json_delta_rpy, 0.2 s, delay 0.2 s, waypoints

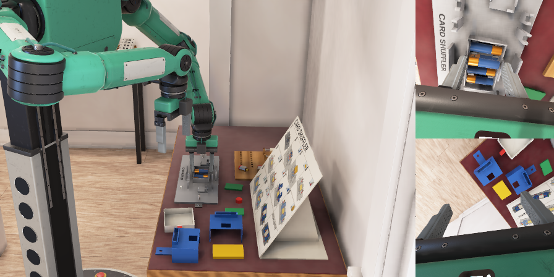R 489 -108 352, 0 0 -100, 0 100 0, 110. L 341 316 39, 0 0 -100, 90 43 0, 56. Base. Camera 1129 -1153 902, -42 81 -41, 89 46 0

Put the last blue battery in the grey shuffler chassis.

{"right": {"position": {"x": 0.1, "y": 0.3, "z": 0.1}}, "left": {"position": {"x": -1.8, "y": -0.9, "z": 2.0}, "rotation": {"roll": -0.2, "pitch": 0.2, "yaw": 0.8}, "grip": 0.50}, "base": {"forward": 0.1, "left": -0.4, "turn_left": 0.0}}
